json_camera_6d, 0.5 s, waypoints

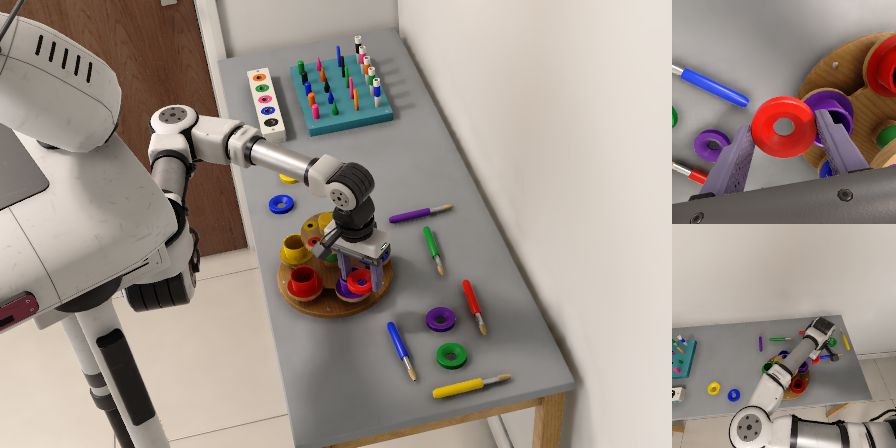R 48 101 1711, 10 74 67, -83 -30 46, 56. Base. Camera 1334, -10 -74 -67
{"arm": {"position": [0.048, 0.101, 1.711], "rotation": [-0.543, 0.606, -0.582, -0.833, -0.302, 0.463], "gripper": 0.056}, "base": [0.000, 0.000, 0.000]}

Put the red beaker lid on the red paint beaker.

{"arm": {"position": [-0.071, 0.082, 1.749], "rotation": [-0.539, 0.607, -0.584, -0.836, -0.304, 0.457], "gripper": 0.047}, "base": [0.000, 0.000, 0.000]}
